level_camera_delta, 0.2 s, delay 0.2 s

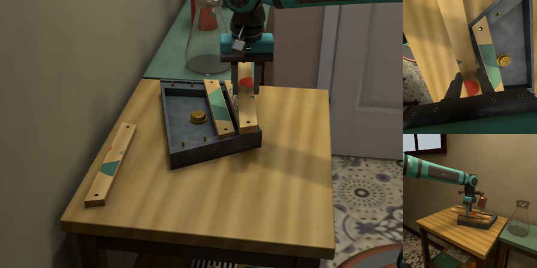R 86 573 1086, 1 100 1, -100 1 3, 35. Camera 679, -1 54 84, 100 2 0

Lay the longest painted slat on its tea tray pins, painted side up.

R388501509499488500465
